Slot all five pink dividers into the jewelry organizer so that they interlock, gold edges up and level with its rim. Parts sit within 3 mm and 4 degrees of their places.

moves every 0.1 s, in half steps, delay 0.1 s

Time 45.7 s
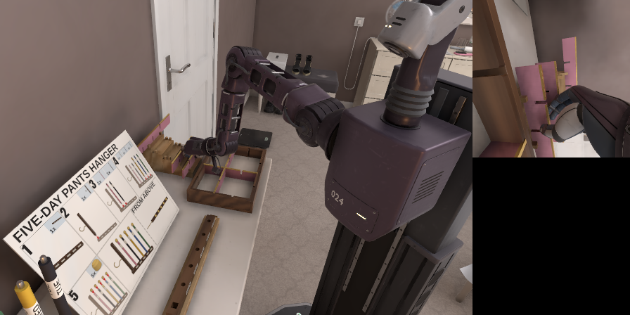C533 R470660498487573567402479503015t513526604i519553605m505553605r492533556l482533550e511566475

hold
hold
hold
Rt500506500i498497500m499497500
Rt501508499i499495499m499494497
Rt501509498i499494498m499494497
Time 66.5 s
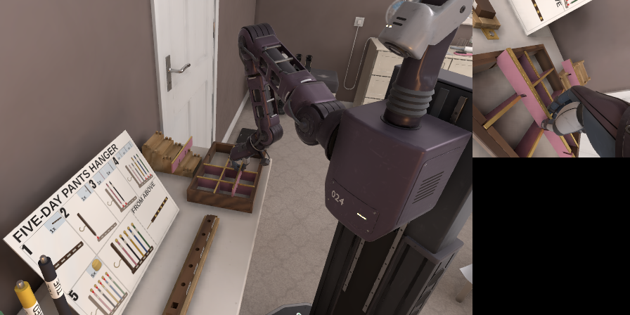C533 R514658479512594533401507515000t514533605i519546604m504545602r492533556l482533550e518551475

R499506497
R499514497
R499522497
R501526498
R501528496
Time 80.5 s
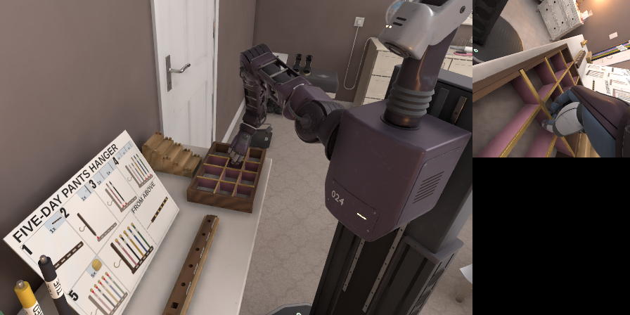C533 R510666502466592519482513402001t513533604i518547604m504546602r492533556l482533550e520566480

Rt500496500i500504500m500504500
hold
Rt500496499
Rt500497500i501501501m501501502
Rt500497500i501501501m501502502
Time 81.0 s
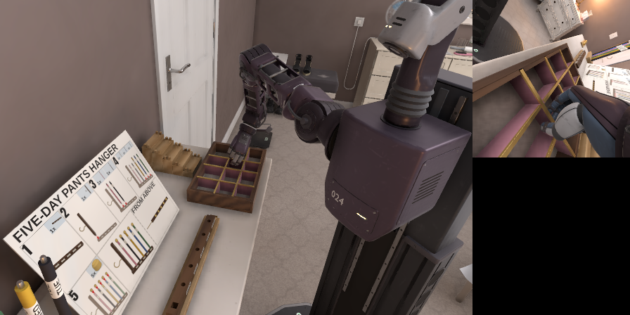C533 R510666502466592519482513402010t513528604i518551604m504550602r492533556l482533550e520566480

R501496498t500492500i501508500m501508502
R501482498t500486500i501514500m501515501
R501462498
R499440496502500501500
R501424496504502501500
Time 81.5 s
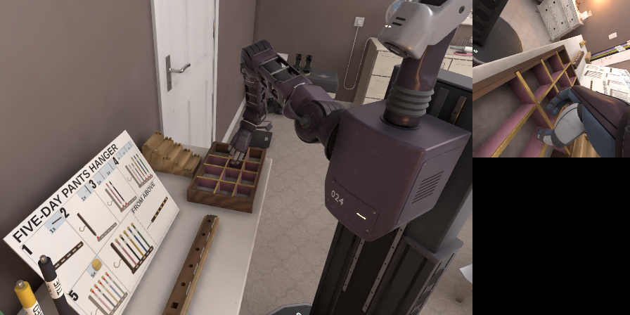C533 R510661502466592519482513403037t513514604i520564605m505564605r492533556l482533550e521563480

R503410497510502501500
R503404497518502502500
R502410494528502503500
R502420494534502505500e527406458
R499438496532502504500
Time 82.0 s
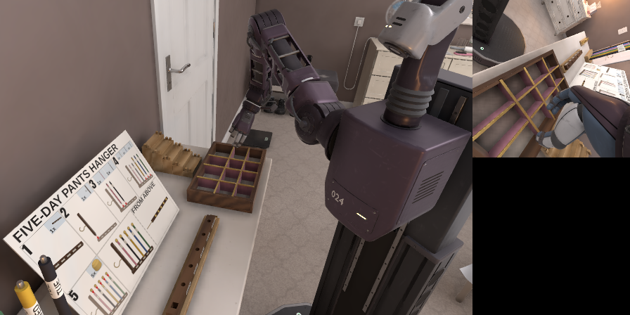C533 R510641502465588533480527406040t513513604i520565605m505565605r492533556l482533550e524542474

R497454497528504505500
R494474498522506503500
R495490496514506503500
R497498497
R499500497502500501500
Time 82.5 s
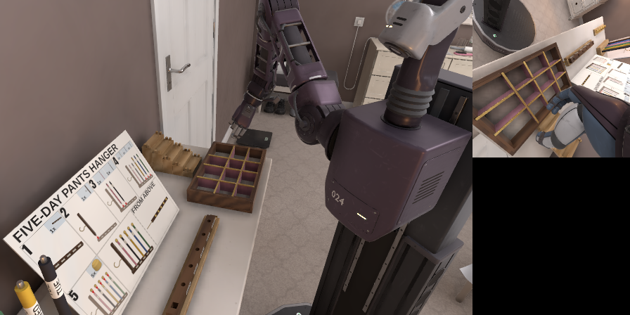C533 R510633502464579550476543413040t513513604i520565605m505565605r492533556l482533550e529530467

hold
hold
hold
hold
hold
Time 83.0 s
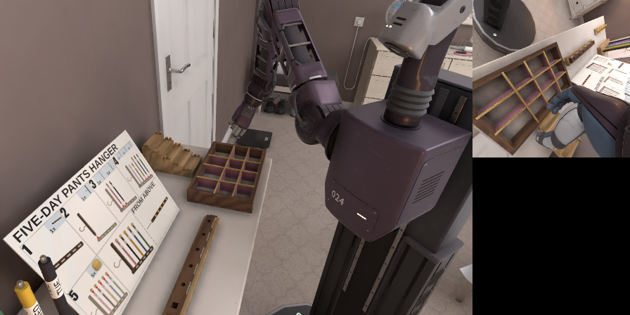C533 R510633502464579550476544413040t513513604i520565605m505565605r492533556l482533550e530529467

hold
hold
hold
hold
hold
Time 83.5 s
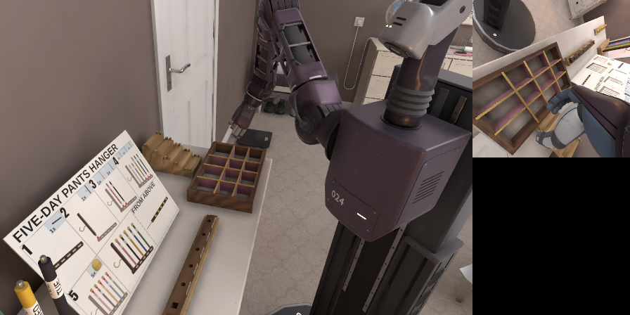C533 R510633502464579550476544413040t513513604i520565605m505565605r492533556l482533550e530529467

done
